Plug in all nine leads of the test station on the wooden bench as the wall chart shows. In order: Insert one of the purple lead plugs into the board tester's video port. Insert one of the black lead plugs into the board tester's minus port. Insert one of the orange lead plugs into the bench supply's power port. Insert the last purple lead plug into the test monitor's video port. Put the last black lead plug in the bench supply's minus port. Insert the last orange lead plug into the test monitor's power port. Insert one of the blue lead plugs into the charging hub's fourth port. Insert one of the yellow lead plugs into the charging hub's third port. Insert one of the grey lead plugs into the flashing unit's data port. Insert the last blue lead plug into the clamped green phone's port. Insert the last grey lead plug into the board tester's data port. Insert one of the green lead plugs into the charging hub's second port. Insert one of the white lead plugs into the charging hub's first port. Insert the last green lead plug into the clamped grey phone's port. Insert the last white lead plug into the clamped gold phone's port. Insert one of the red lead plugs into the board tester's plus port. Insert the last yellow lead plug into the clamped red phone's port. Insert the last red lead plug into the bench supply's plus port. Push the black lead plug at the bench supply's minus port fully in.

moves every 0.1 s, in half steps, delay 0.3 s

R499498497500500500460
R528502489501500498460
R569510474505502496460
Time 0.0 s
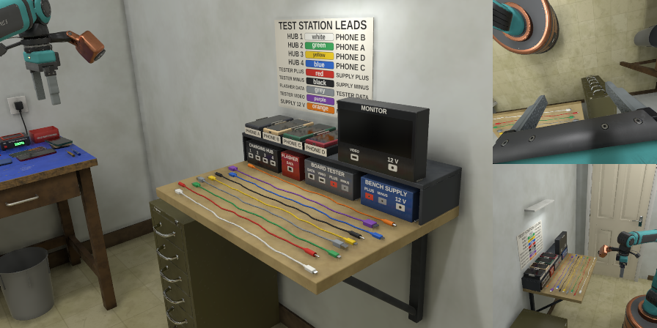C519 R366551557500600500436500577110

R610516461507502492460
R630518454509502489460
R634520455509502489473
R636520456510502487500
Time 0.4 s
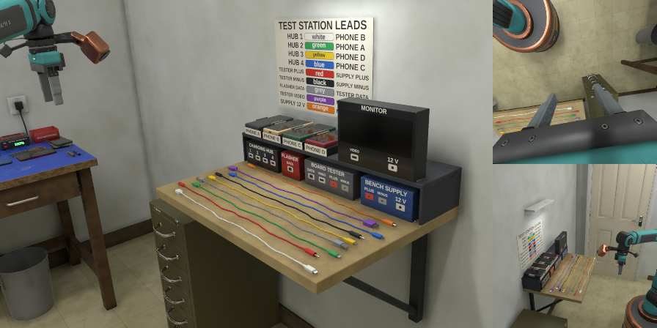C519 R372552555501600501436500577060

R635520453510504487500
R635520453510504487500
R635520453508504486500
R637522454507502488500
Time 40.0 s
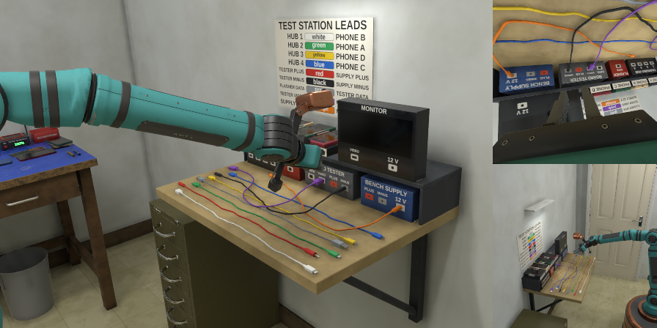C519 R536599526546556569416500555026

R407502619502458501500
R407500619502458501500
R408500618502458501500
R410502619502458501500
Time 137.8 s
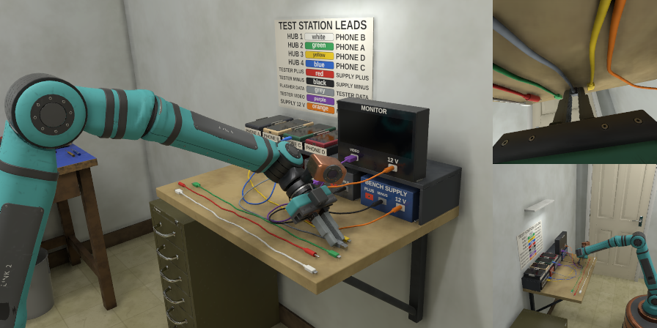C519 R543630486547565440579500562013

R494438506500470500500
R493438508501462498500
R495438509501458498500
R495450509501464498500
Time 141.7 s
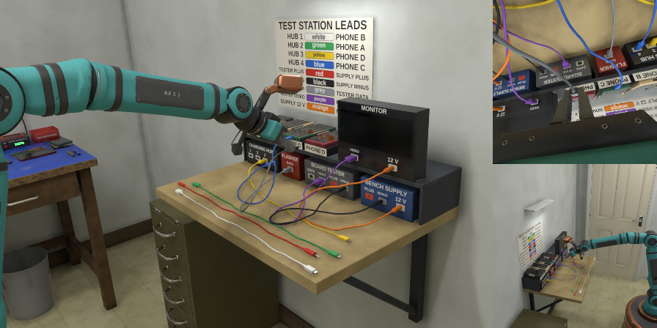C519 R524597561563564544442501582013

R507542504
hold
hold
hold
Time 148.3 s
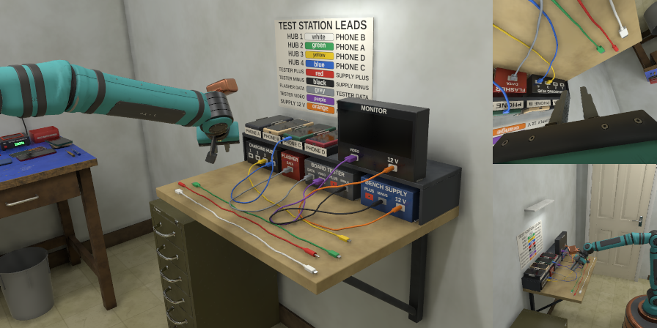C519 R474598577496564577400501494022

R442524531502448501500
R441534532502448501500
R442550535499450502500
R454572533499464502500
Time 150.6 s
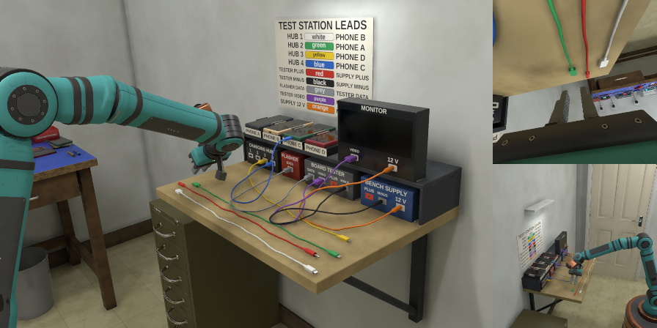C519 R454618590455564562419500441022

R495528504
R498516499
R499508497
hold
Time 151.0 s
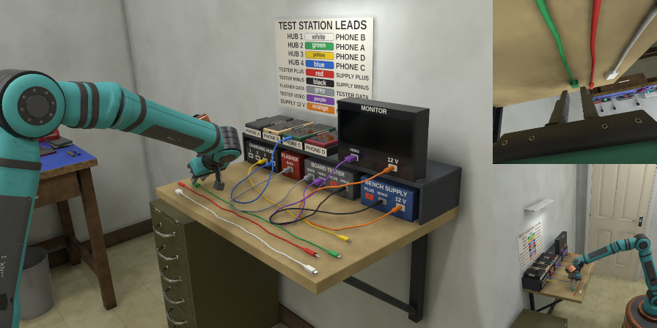C519 R452627593455564562419500441022

hold
hold
R498496499500500500478
hold
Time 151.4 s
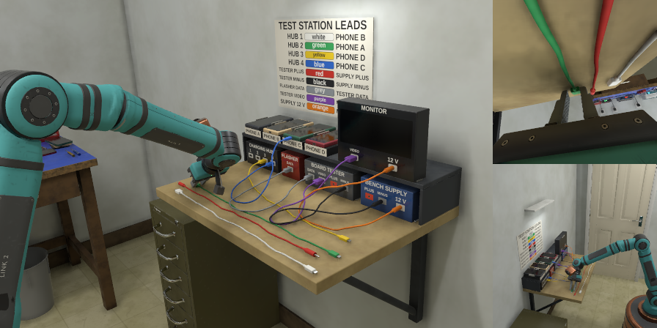C519 R452630593455564562419500441022

hold
hold
R501484498500504500500
R501464498500512500500
R500444500500522500500
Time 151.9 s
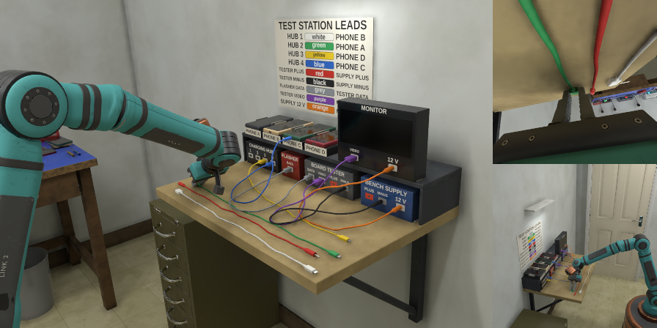C519 R452630593455564562419500441015

R499436502500534500500
R502440504500542500500
R509448508501546498500
R516458512501548498500
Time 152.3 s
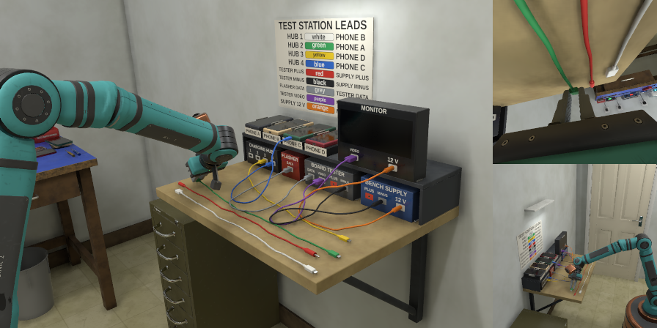C519 R452625594458564564416500446015

R523468516501548498500
R528476519501550498500
R534482521501550498500
R536488522501548498500
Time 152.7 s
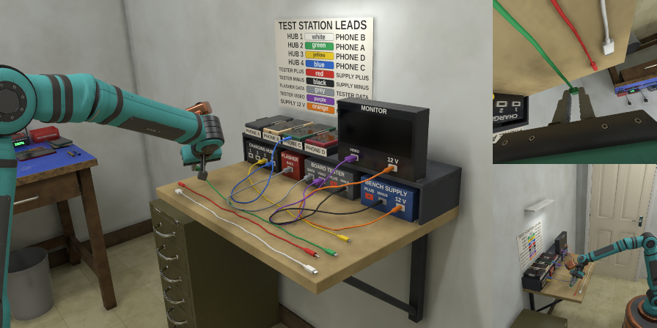C519 R453616595477565573404499471015

R538490523501548498500
R539492524501548498500
R541492525501550498500
R543492526501550498500
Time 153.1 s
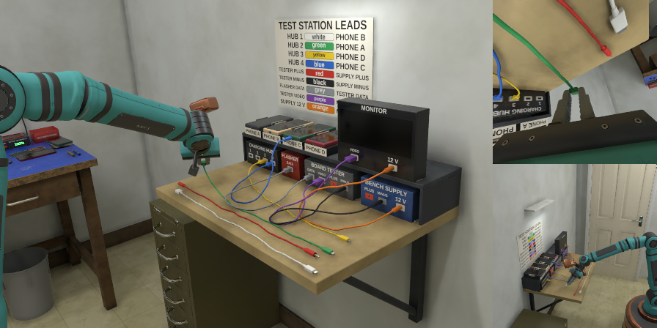C519 R459614599498564576400499498015

R545492527498548499500
R545492527498546499500
R543496526501542498500
R543496526501540498500
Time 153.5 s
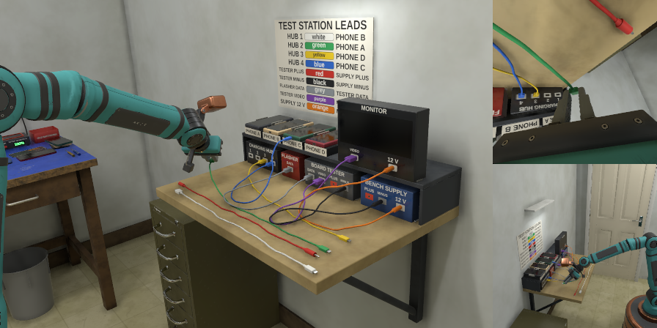C519 R466613603520564574404499526015

R545498527501540498500
R546498528501540498500
R555502533501542498500
R563502535501546498500
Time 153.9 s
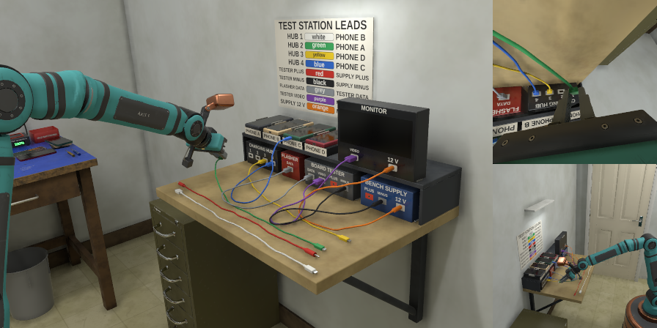C519 R473613608537565567412499548015

R569504541501548498500
R570504542501548498500
R554502530501536498500
hold
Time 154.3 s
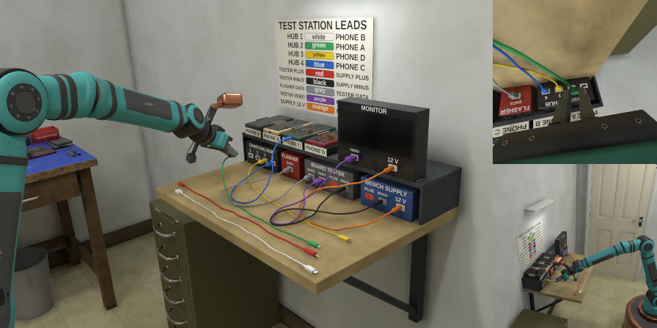C519 R482614613551565556427499568015

hold
hold
hold
hold
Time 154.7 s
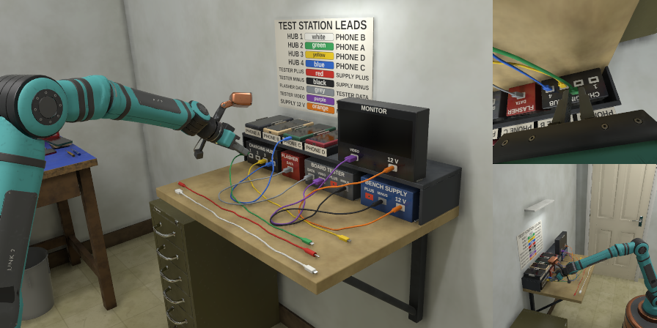C519 R490615619561564546440500580015

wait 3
R498498499
hold
hold
R499496497
hold
hold
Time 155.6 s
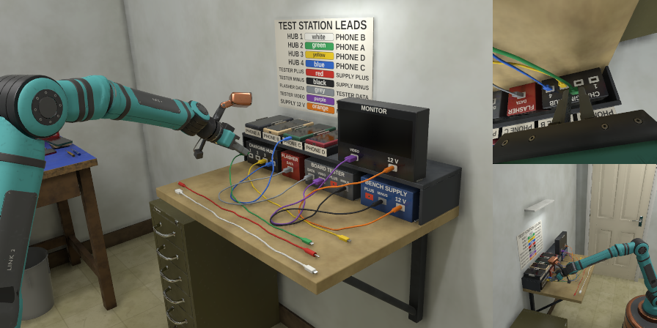C519 R490615619562564546441500581015

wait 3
R505518508501502498500
R512538519
R520548526502504497500
R521540527
R521522520
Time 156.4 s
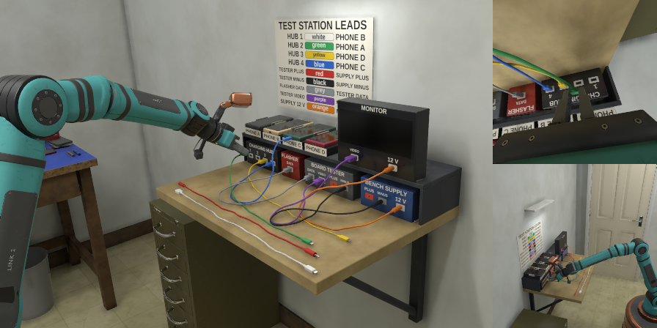C519 R490615619562564546441500581015

R517508515
R514502508
R510500506
R510496503
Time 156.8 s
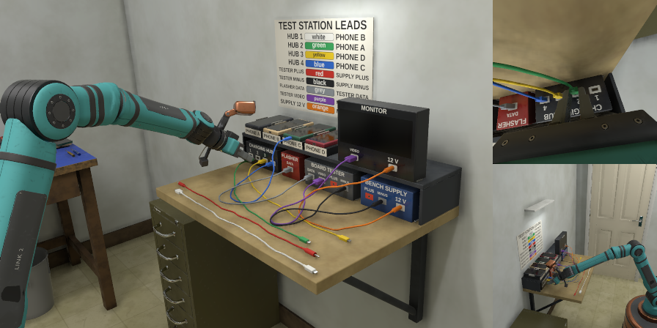C519 R494622624564563545442500582015

R511496504
R511496504
R510496506
R510496506
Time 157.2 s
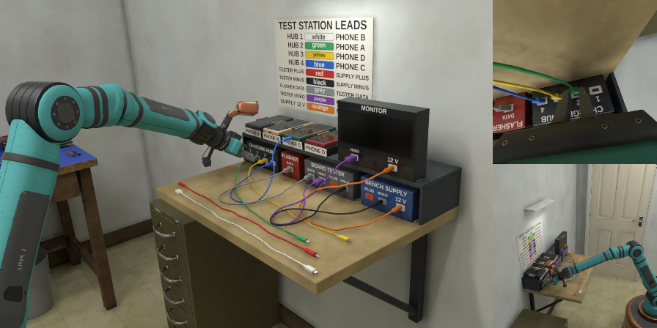C519 R496623625564563545442500582015

R512498507
R515498509
R515498509
R515498509
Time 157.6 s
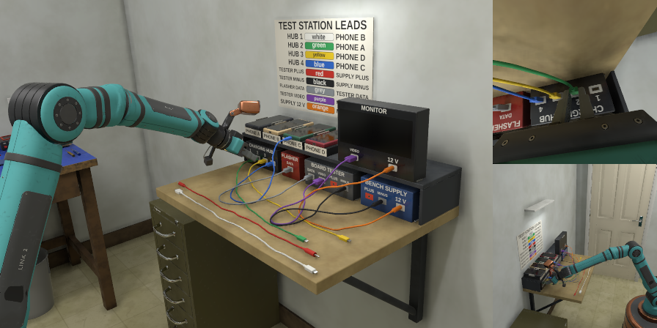C519 R497623626563563545442500582015

hold
R510498503
hold
hold
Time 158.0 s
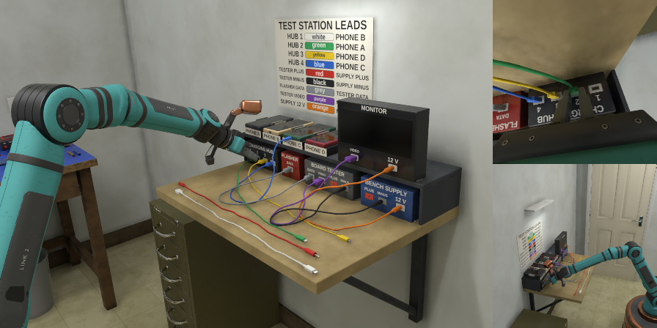C519 R498623627563564545442500582015

R503498499
R499498495
R497498493
hold
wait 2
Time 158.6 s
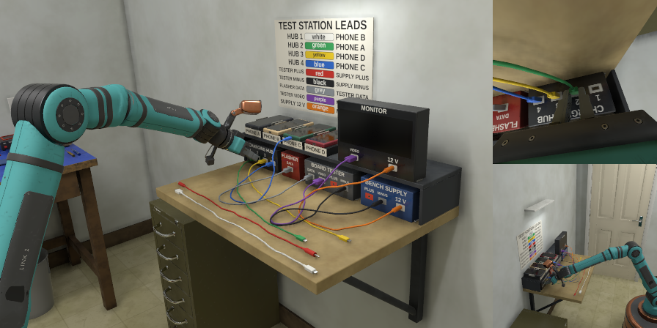C519 R498623627563563545442500582015

hold
R500498496500502500510
R500498496500502500509
hold
hold
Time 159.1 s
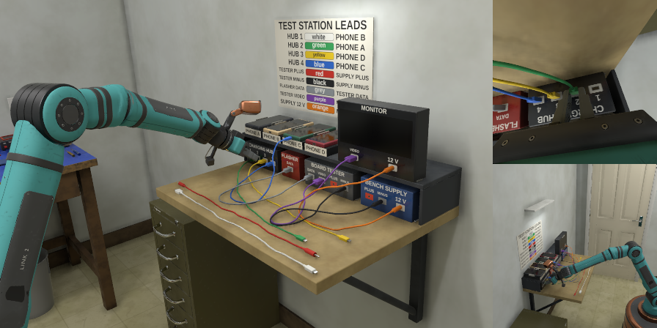C519 R498623627564562546442500581015

R498494496
R483478485
R462460470500498500500
R438436451
R420422438500494500500
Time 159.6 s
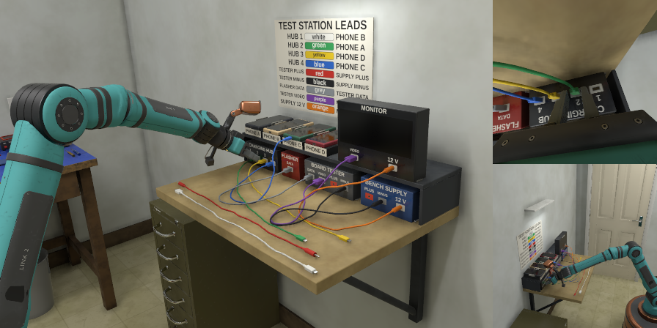C519 R498623627564562545443500582024

R411422430500484500500
R412434426500472500500
R423454430499460502500
R438470437499454502500
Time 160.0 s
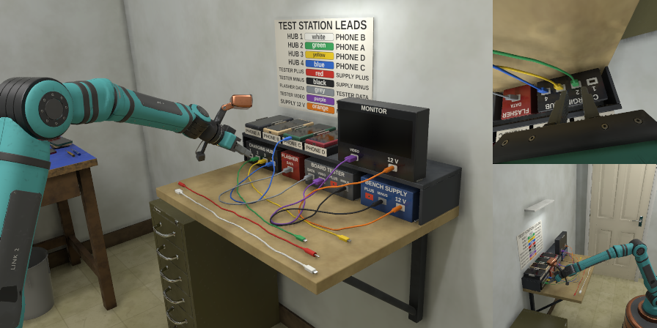C519 R490615621564562546442500581024

R451484450499454502500
R460490457499458502500
R466494463499460502500
R469496465501462503500
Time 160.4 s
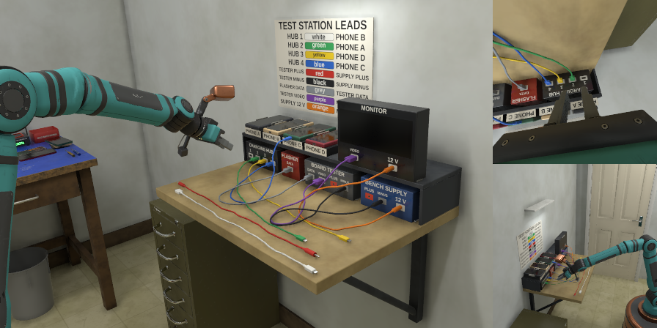C519 R476606609554563557427500569024

R469494465502462501500
R468496464502460501500
R464494462500456500500
R462494458500452500500
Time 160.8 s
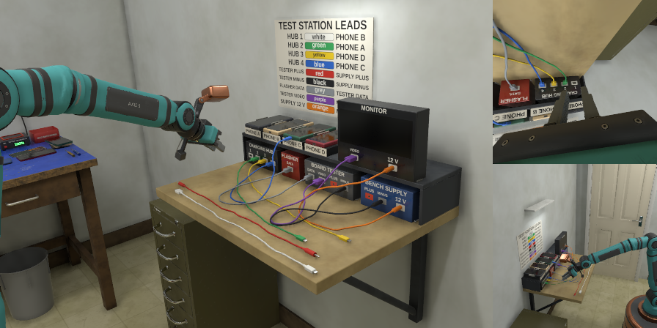C519 R470606603539563567413500550024

R460492457500450500500
R459494456500448500500
R459496456500448500500
R460496455499448502500
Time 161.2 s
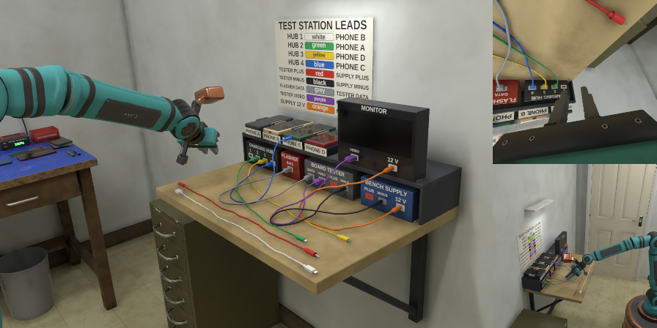C519 R465605597522563574404500528024

R460496455499448502500
R458496454499448502500
R458498454499448502500
R458498454499448502500
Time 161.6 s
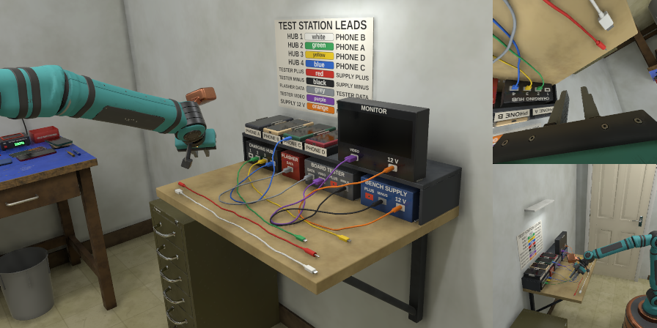C519 R458605590500564577400501499024

R460502455499448502500
R457514455497448501500
R455530462497452501500
R462558477497464501500
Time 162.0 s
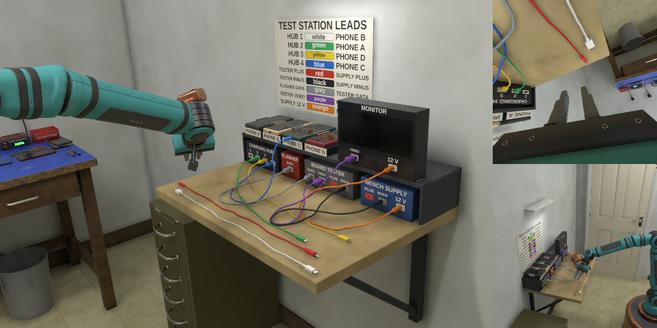C519 R451605583478564574404501471024

R473576495499478502500
R484566504
R491540504
R496510500
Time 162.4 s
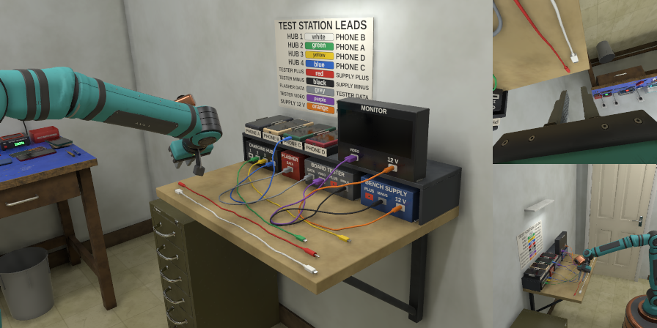C519 R444609577459564565416501446024

hold
hold
R493522508
R485542517500498500500
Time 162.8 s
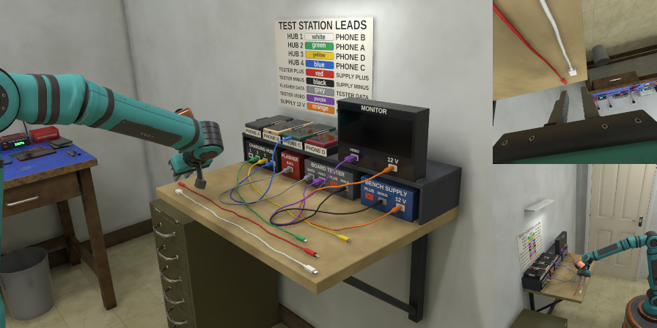C519 R442617578456564563418500443024

R483556520
R485552517
R492538509
R495526504
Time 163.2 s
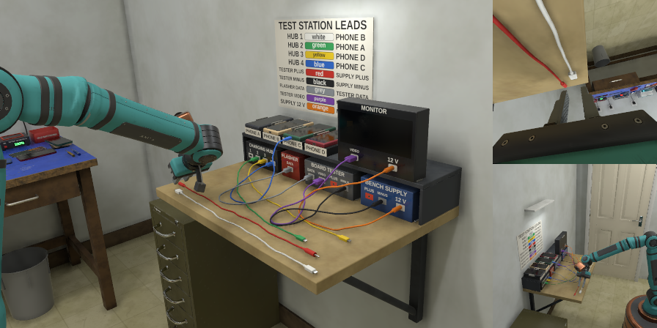C519 R441620579456564563418500443024

R497516501
hold
R499502497
hold
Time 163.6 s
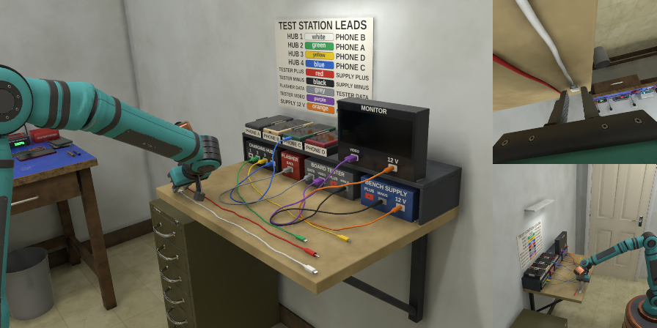C519 R439628581455564563419500442024

R501498498500500500476
hold
hold
hold
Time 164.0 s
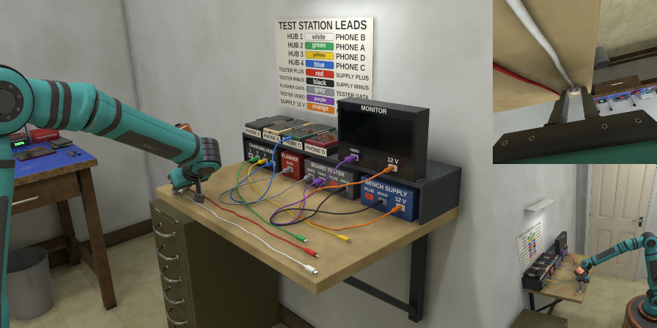C519 R439629581455564563419500442024

R498486499500504500500
R497464501500512500500
R496444502501522498500
R497434505501534498500
R499438509501542498500
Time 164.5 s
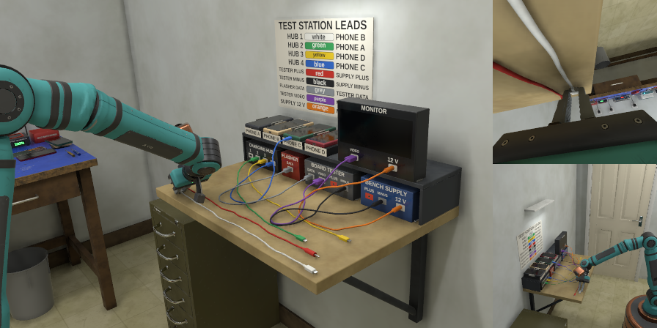C519 R439629582455564563418500442015

R507446516500548500500
R516456524500548500500
R526466530501548498500
R533476534501548498500
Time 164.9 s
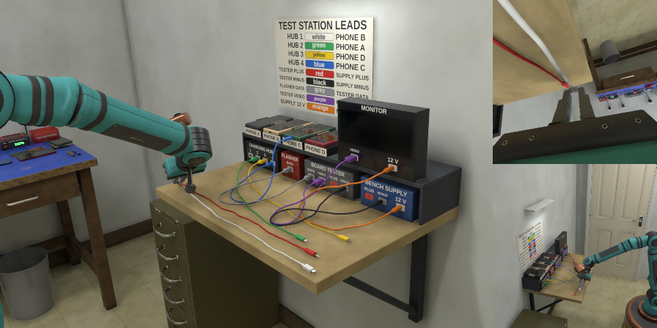C519 R439622582464564568412500453015

R539484540501550498500
R545488541501550498500
R548490545501550498500
R549492543501548498500
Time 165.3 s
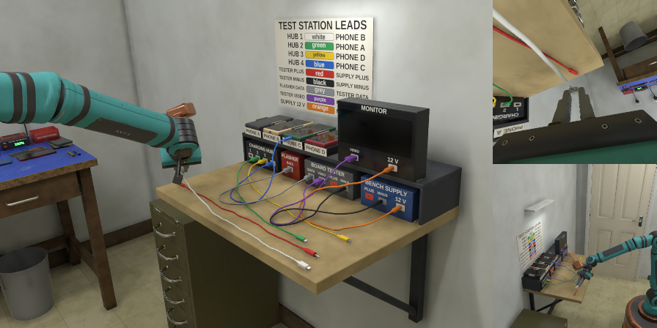C519 R443615587486564575402499482015

R549492543501548498500
R546492544501548498500
R546492544499546497500
R544492543501542498500
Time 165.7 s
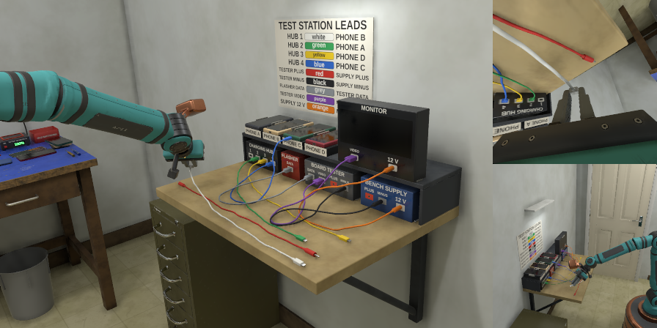C519 R450613594507564576401499510015

R546494544501540498500
R546496544500538500500
R551498547500538500500
R556500550500538500500
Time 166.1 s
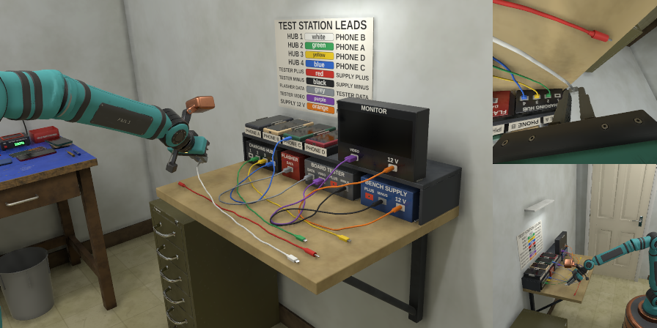C519 R458612602527565571407500536015

R564502557501540498500
R574502568501544498500
R581504574501546498500
R585506579501548498500
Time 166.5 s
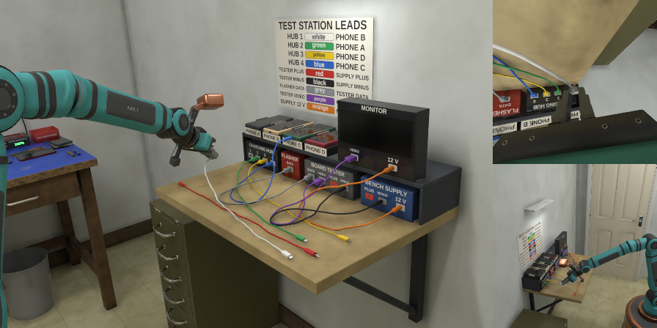C519 R466613610541565564416499555015

R568504562501540498500
R541502536
R516496512
hold
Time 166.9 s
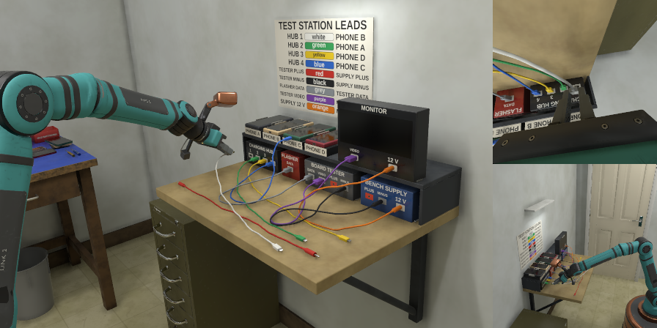C519 R479614622556565552432499574015

hold
hold
hold
R501500498
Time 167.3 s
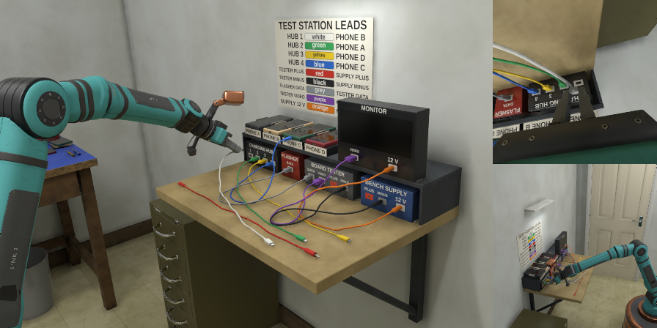C519 R484614627561564546441500581015

R507518509501500498500
R514538520502500497500
R520546526503500495500
R521540527
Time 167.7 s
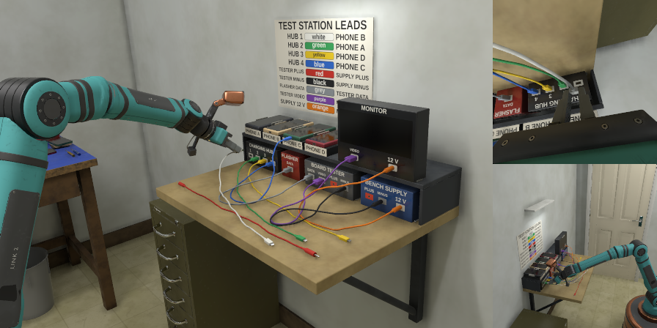C519 R484615627561564546441500580015

R519522519
R518510513
R514500508
R512498507
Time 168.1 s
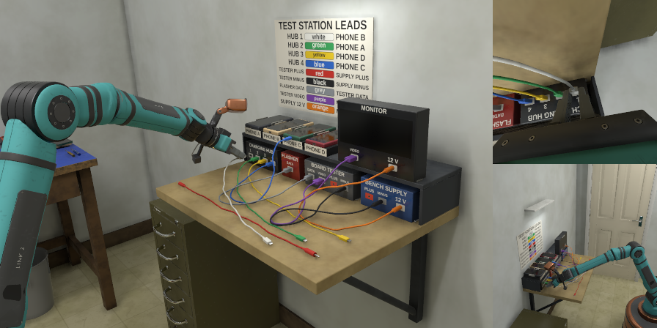C519 R487622631563563546441500580015

R510496506
R509496505
R509496505
R509496505
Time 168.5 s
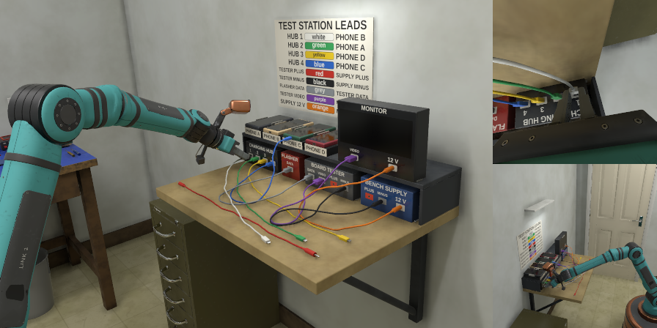C519 R490623633563562546441500580015

R512496507
R514496508
R515496509
R517498510
